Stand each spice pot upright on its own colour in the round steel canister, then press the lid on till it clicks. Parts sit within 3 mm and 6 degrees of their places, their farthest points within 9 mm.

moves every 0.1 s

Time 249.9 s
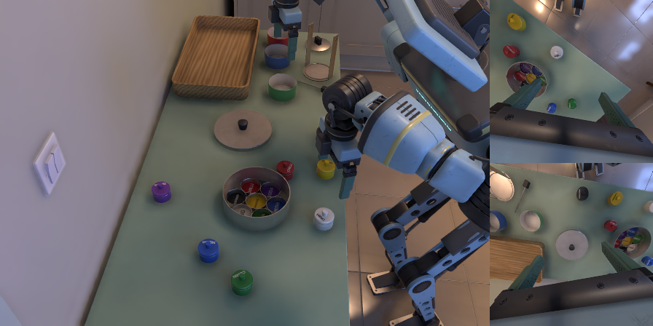C545 R525685547500600500526500403110e579635601 L546694432500600500527500404110e603653382

hold
B501501498
B502505494
B504510489
B507516483
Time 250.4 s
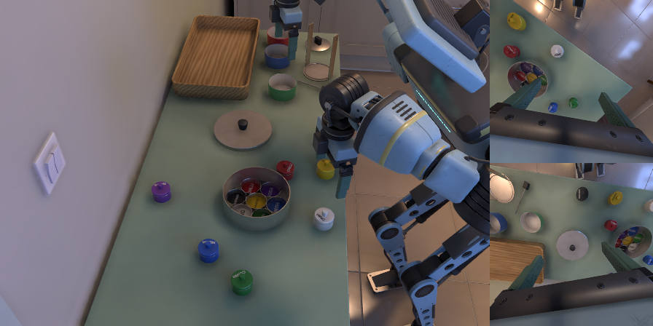C545 R525685548500600500524500403110e580635601 L544694432500600500525500403110e600653381

B509521478
B511524474
B513528469
B514531466
B515533463
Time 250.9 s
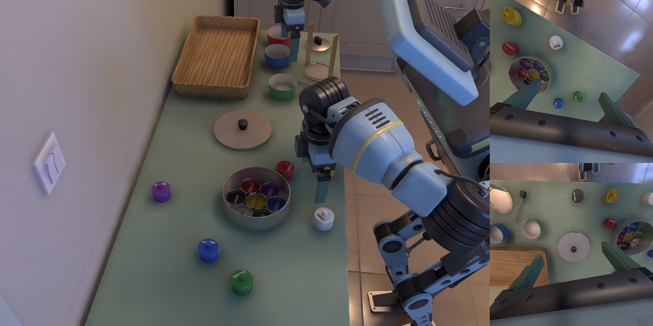C545 R528685546500600500514500401110e588635593 L535694429500600500515500401110e585653373

B516534462
B517535460
B517535460
B516535461
B515534462
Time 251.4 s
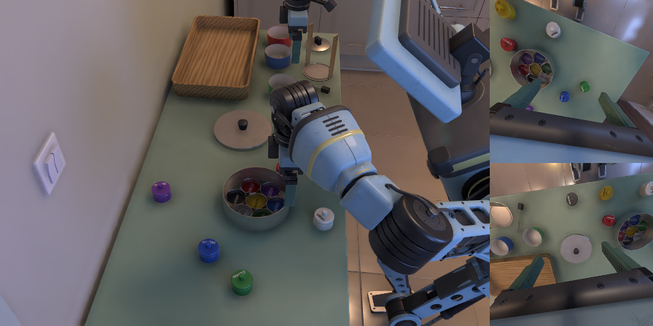C545 R532685544500600500497500400110e598635582 L519694427500600500498500400110e562653364

B515532464
B514529468
B512526472
B510522476
B507517480
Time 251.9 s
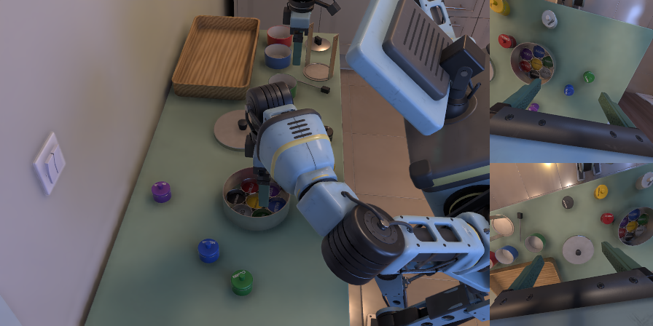C545 R534685542500600500487500401110e605635571 L509694427500600500488500401110e543653360

B505512486
B503507492
hold
hold
hold
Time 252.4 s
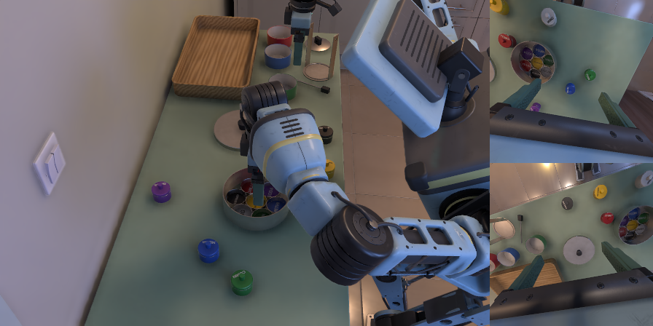C545 R535685542500600500484500401110e606635569 L507694428500600500485500401110e539653359

hold
hold
hold
R501500501
R502500504500501500500
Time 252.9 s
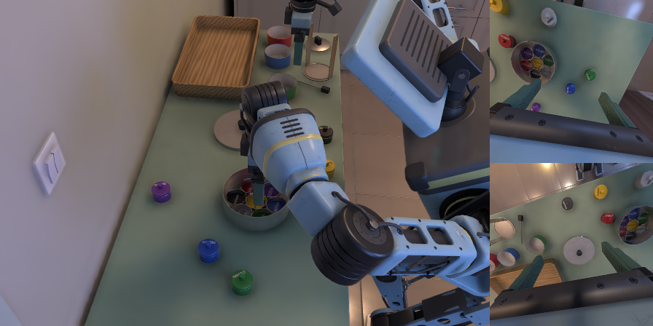C545 R535685542500600500484500401110e607635569 L507694428500600500485500401110e539653359

R503499508500502500500
R505499512500503501500
R508499515500503501500e513500504
R510499518500504501500e515500504
R512498521500505501500e517502506
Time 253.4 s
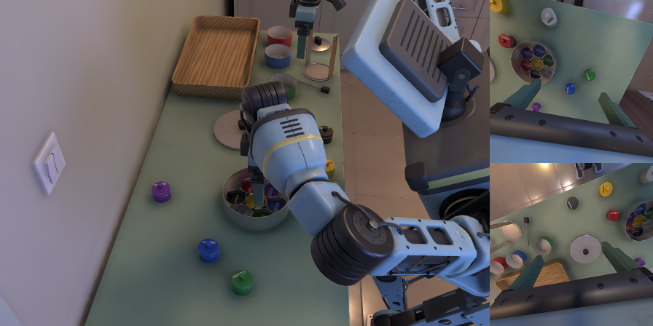C545 R539685550498600500478499402110e612636572 L507694428500600500485500401110e539653359

R514500524500506501500e519505508
R515501525500506501500e520506509
R518503526499506500500e522509510
R520505527498506500500e523511511
R521507527498506500500e524513511
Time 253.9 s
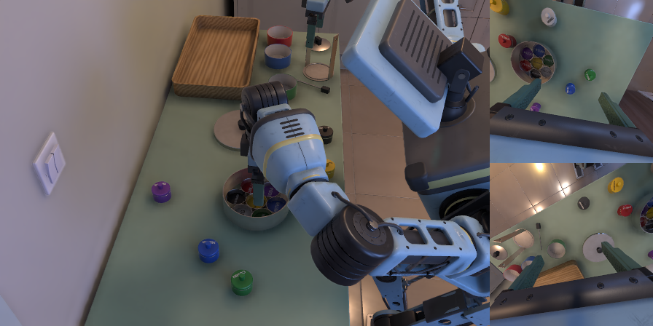C545 R549686564497600498467497406110e624640577 L507694428500600500485500401110e539653359

R522509525497506500500e524515511
R523513523496506500500e524518512
R522516521495505500500e523521512
R521519518495504499500e521523511
R519522513494503499500e518526511
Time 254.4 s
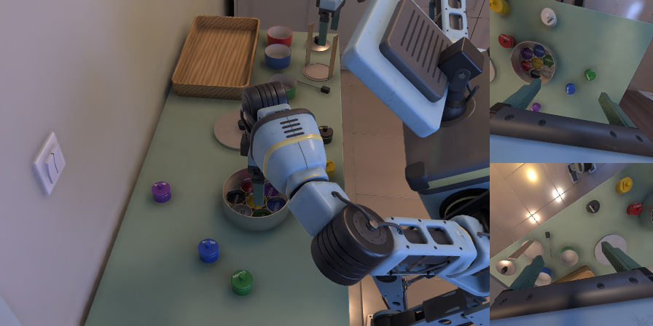C545 R560695575497599489459488410110e637651584 L507694428500600500485500401110e539653359

R517524509494502499500e516529511
R515527505493501499500e513531511
R512528501493499499500e509532510
R508528496493497499500e504531509
R504528492493496498500e500533509
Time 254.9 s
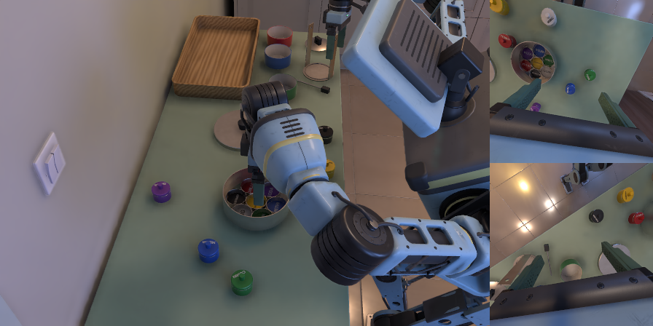C545 R567710575499597475460477411110e643668590 L507694428500600500485500401110e539653359

R499526489494496499500e495532508
R494524488495497499500e490534508
R490520487496498499500e486533507
R487517486497498500500e482526506
R484515484499498500500
